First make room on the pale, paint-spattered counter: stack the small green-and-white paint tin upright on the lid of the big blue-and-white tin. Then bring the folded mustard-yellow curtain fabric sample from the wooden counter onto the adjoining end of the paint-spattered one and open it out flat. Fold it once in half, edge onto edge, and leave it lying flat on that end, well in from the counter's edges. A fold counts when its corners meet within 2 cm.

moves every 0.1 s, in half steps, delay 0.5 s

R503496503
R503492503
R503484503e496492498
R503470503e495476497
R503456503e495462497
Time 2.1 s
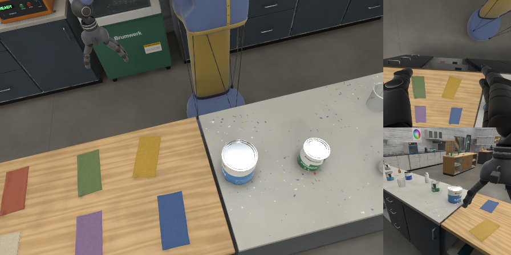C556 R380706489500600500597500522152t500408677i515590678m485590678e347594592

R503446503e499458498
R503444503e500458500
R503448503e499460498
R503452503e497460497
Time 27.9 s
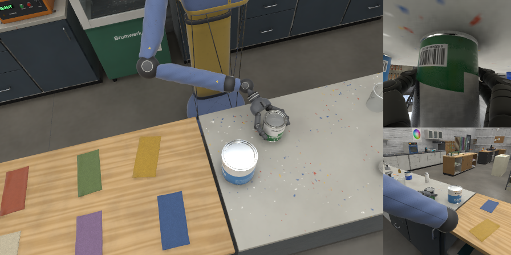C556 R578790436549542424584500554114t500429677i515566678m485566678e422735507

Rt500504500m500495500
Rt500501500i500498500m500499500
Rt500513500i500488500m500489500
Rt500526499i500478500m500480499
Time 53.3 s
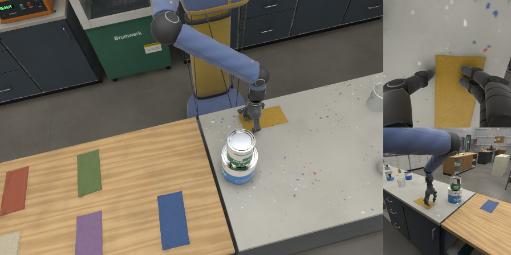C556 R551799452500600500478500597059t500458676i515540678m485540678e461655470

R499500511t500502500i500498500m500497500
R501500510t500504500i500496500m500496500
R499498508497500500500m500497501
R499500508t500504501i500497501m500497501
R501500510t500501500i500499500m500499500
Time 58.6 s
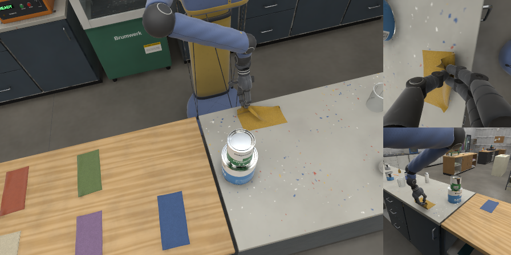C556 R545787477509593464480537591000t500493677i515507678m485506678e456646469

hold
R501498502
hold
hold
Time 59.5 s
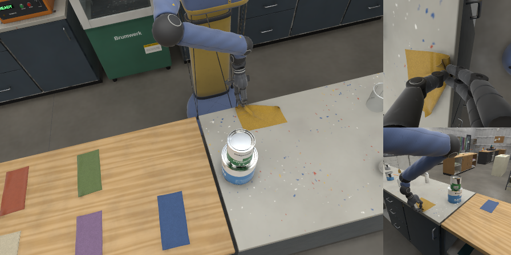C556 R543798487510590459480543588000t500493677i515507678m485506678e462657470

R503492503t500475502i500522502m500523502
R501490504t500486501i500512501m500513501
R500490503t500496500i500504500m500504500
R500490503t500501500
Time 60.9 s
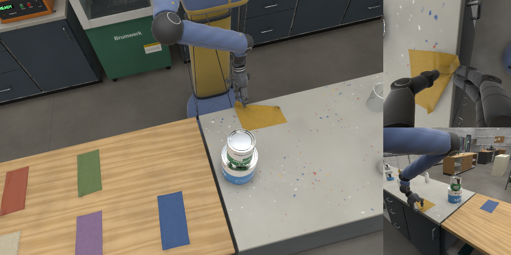C556 R543795487510590459480543588034t500471677i515528678m485528678e462655470

R520488478507532496500t500473500i500527500m500527500
R522498476509536495500t500473500i500528500m500528500
R523500475509536495500t500475500i500526500m500525500
R522502473508536494500i500518499m500517499e506512500
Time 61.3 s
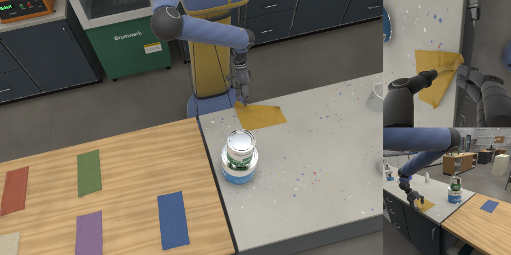C556 R544788486509591459484542589049t500463677i515535678m485535678e462650470

R522502473508536494500t500491499i500509499e508508501
R523502475508534494500
R525502474509534495500
R524502472509536495500m500501500
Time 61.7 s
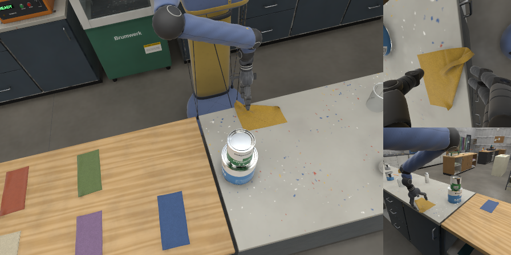C556 R548786481503593464506536593114t500431677i515567679m485568679e464649470

R522502471508536494500
R522502471508536494500
R522502471508536494500
R522504473509534495500
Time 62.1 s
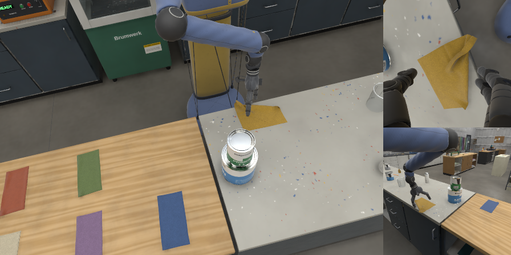C556 R552787475498595469531530590139t500418677i515580678m485580678e466651470

R522504473509534495500
R524502472508536494500
R524502472508536494500e507516502
R522502473508534494500
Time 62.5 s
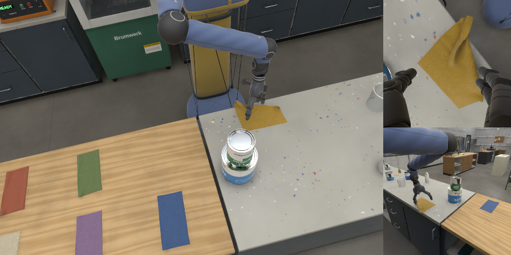C556 R557788469495597477556522580140t500418676i515580678m485581678e467655470

R522502473508534494500
R521502472508536494500
R522502471508536494500
R522502473508534494500
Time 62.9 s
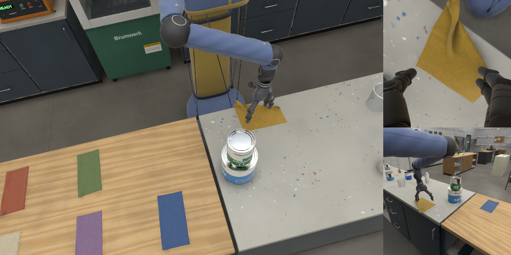C556 R561789464494599484573515567140t500417676i515580678m485581678e469659471

R519502476506530495500
R514500480505524496500
R509500489503518497500
R505500496
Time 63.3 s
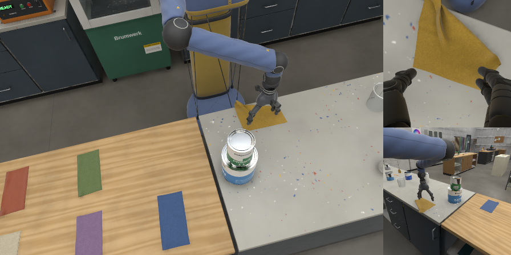C556 R566790457495600493590507543140t500417676i515580678m485581678e470663471

R503498500500502500500
hold
hold
R502512506500502500500
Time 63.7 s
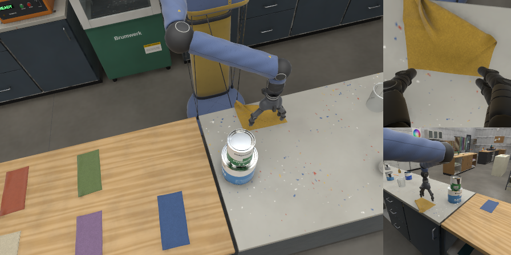C556 R570791452498600499597502524140t500417676i515580678m485581678e472667472

R502524509500504500500
R501530510500504500500
R501526507
R501522507
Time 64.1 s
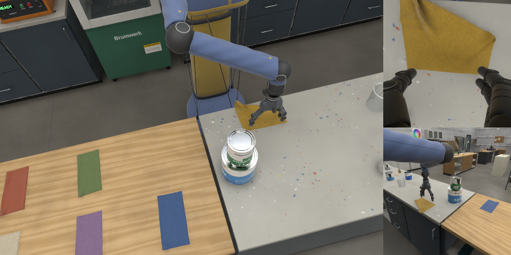C556 R570791452498600499598502522140t500417676i515580678m485581678e472668472

R502516506e508508504
R503508503
hold
hold
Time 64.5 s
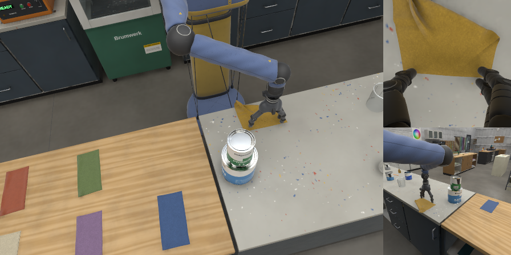C556 R570796453498600500598502520140t500417676i515580678m485581678e473671473

hold
R498502520
R494504539m500499501
R488504554i500499500
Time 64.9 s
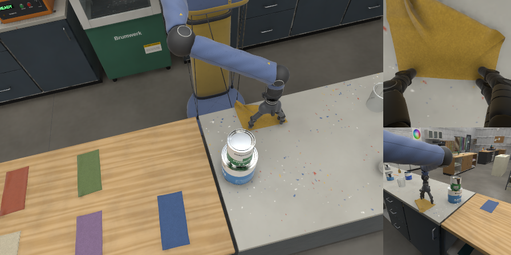C556 R570799453499600500598501520141t500418676i515581678m485581678e473672473

R486502561500498503500
R487502566500496503500
R487502566m500497501
R488502563501498504500t500501501e496506501
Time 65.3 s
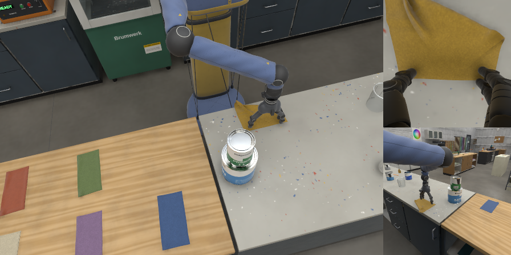C556 R570799455500600500598500520141t500418676i515581678m485581678e472673473

R489502559501498504500i500499501m500497501e500502500
R490504556i500498501
R490504553
R490504547t500501500m500496501e509488498
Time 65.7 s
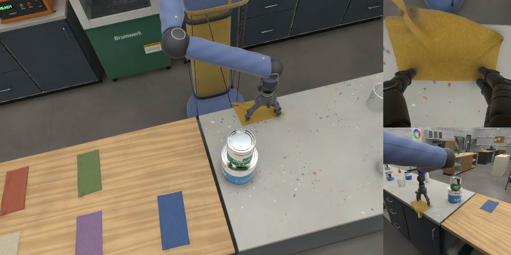C556 R567799467500600499598500521142t500417676i515581678m485582678e467674473

R491504542e517472496
R495504528e519478497
Re513494500
hold
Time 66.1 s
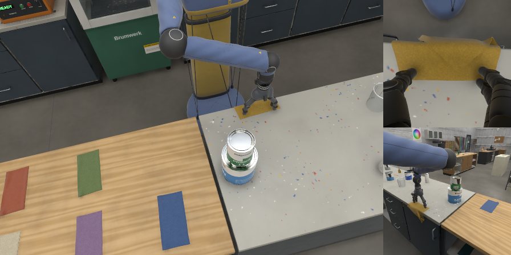C556 R565799478500600499598500521141t500418677i515581678m485582678e465675473

hold
hold
hold
R504504489
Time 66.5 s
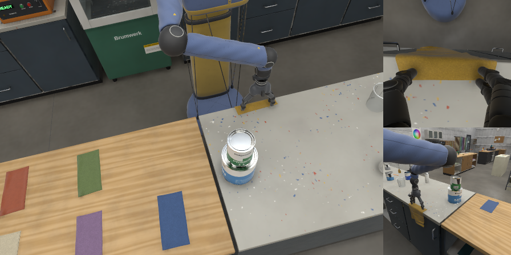C556 R563799484500600499598500521139t500418677i515581678m485580678e465671472

R505504472
R508504457t500500499i500498500
R510504450
R512504446
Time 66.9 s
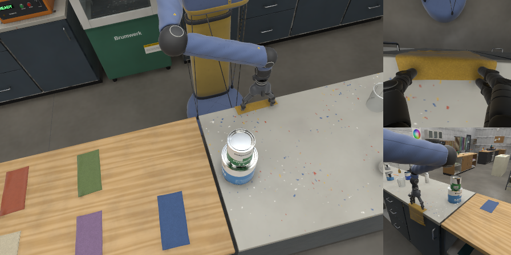C556 R563799484500600500598500521139t500418677i515581678m485580678e465671472

R512504443498500504500t500499500e527494501
R512504443e530492501
R512502446
R510502444t500500501i500500501
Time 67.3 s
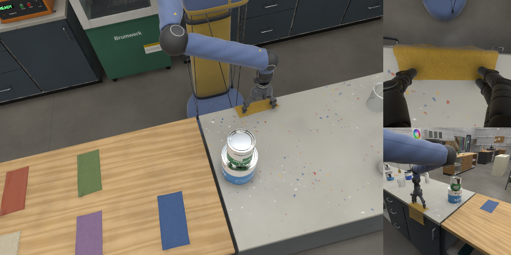C556 R565799478500600500598500522139t500419676i515580678m485580678e466671472

R512504440
R514504436t500501501
R514502433i500499500
R514504433e546498505
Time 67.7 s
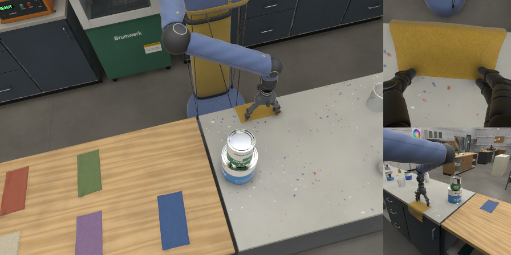C556 R567799466500600500597500523140t500417676i515580678m485581678e469669472

R514504433
R513502432
R513504432t500501500m500496501
R514504433
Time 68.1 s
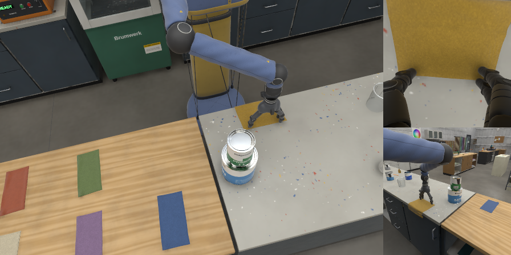C556 R570799453500600500597500523141t500417677i515581678m485581678e473669472

R514502433t500501500
R514502433
R514502433
R510502444
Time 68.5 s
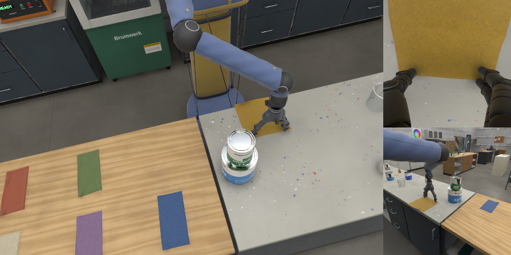C556 R573799439500600500597500523140t500418677i515581678m485581678e480668473

R509502458
R505502478
hold
hold
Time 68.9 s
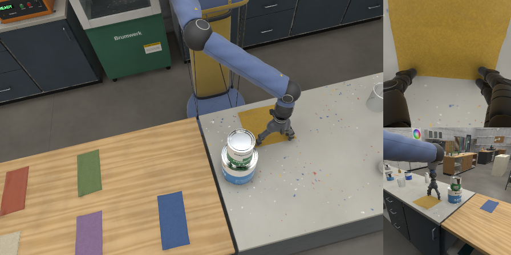C556 R577799425500600501597500522140t500418677i515581678m485580678e490669476

Rm500497501
R500500503
R500486503e518490506
R501468504500500503500t500504499i500495500m500494500
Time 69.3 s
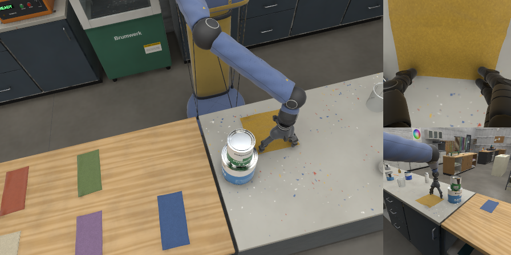C556 R578799417500600500597500522139t500418677i515581678m485580678e498671478

R500460506500490503500t500512500i500488500m500488500
R498466507498480501500i500488500
R500478506500472500500t500509500i500488500m500489500
R500484503502466499500t500505500i500488500m500489500
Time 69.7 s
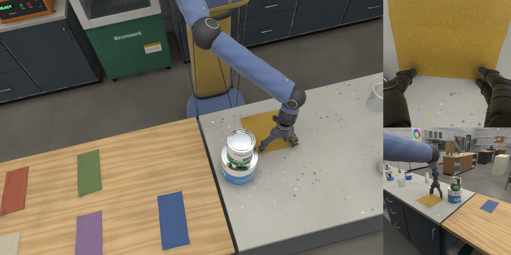C556 R578799417499600500597501522139t500419677i515581678m485580678e498671478

R501492504503464500500t500504500i500488500m500489500
R501494504501464502500t500506500i500488500m500489500
R501492504500464500500t500508500i500488500m500488500
R501490504500464500500t500509500i500488500m500488500
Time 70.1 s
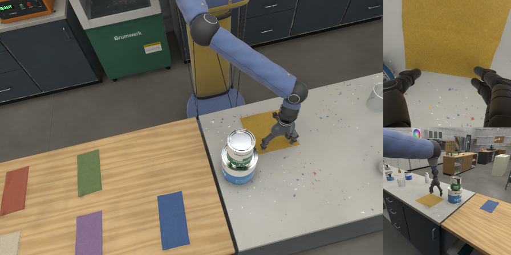C556 R578793417499600499596502529119t500428677i515571678m485569678e497665477

R498492504500464500500t500509500i500488500m500488500
R501492504502462499500t500509500i500488500m500488500
R500492503502462499500t500509500i500488500m500488500
R501492504500464500500t500511500i500488500m500488500
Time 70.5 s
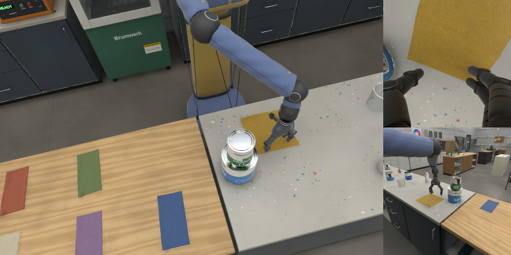C556 R578792417499600500585501552100t500434677i515557678m485557678e497661477

R501492504500464500500t500512500i500495500m500495500e517486504
R501492504500464500500t500512500i500495500m500495500
R501494504500464500500t500512500
R501494504502464499500t500505499i500495499m500494499
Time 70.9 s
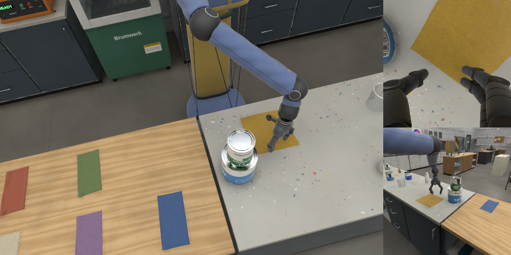C556 R578790418499600500565500576072t500446677i515541678m485541678e497658476

R500494503502464499500t500516495i500486496m500486496
R501494504500464500500t500503500i500499500m500498500e512500505
R501496504500464500500t500511498i500494499m500494499e507514505
R501494504500464500500t500496502i500507502m500507502
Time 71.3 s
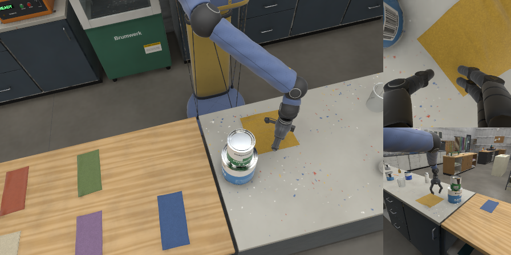C556 R578789418499600500543500590050t500460677i515532678m485532678e498654476

R500496506502464499500
R501494504500462500500e511506504
R501496504500464500500
R501500504500470500500e510514505
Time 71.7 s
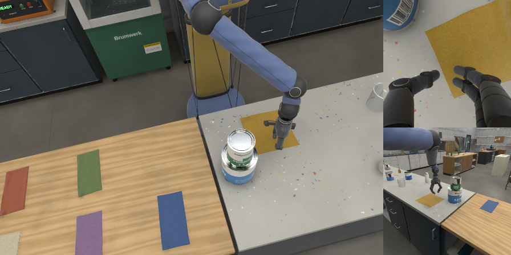C556 R578788418500600501517499598031t500471675i515525677m485524677e499651476

R501512504500480500500m500501500
R501522504
R501518504500498500500
hold
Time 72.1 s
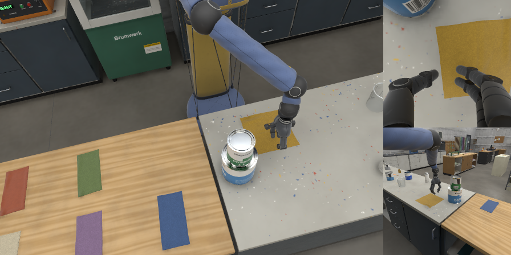C556 R578788418500600501490499600038t500469676i515530678m485529678e498651476

hold
hold
hold
hold
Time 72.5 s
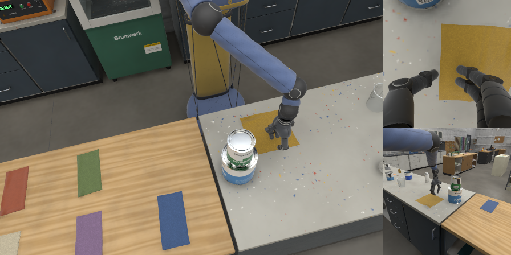C556 R578791419500600502478498598039t500468676i515530678m485530678e499653477

R500496503
hold
hold
R500498503
hold
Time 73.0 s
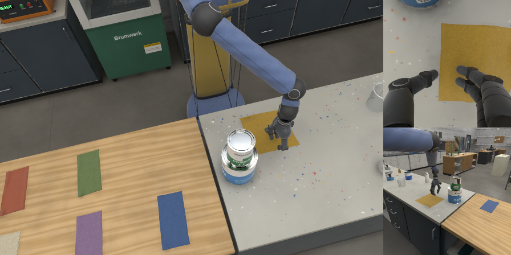C556 R578792419500600501478499598039t500468676i515530678m485530678e499653476

R500500503
R501510502
R500524500
R498528501
R500524503e511542507
R500520503e512540505
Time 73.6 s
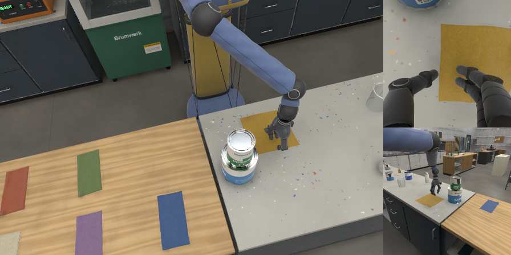C556 R577792419500600501478499598039t500468676i515530678m485530678e499653476

R500518503e514538507
hold
hold
R501504504t500499501
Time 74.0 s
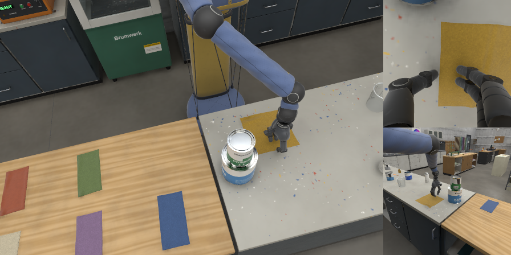C556 R577796418500600502478498598039t500468676i515530678m485530678e500657477

Rt500503501i500496500m500496500
R500504506t500504501m500495500
R499504508t500504500i500495500
R499504511t500505500i500495500m500495500
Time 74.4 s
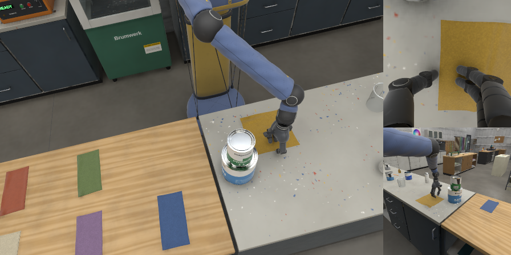C556 R577799418500600501478499598039t500469676i515530678m485531678e500661477

R499504514t500506500i500495500m500495500
R499504514i500495500m500495500
R499504514t500506500i500495500m500495500
R500504513t500506499i500495500m500495500
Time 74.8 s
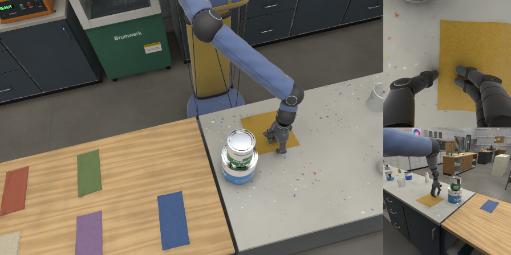C556 R577799418500600501478499598035t500470677i515527678m485527678e500661477

R499506511t500506499i500495500m500495500
R499504511t500506500i500495500m500495500
R498504513i500495500m500495500
R498504513500500500500t500505500i500496500m500495500
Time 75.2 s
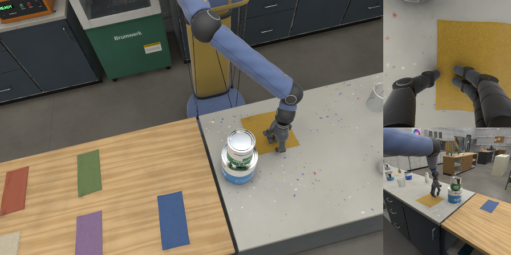C556 R577799419500600500478500598026t500473677i515522678m485522678e498661477

R499504514t500506500i500495500m500495500
R500504513i500495500m500495500
R500504513t500505500i500496500m500495500
R500504513t500506500i500495500m500495500
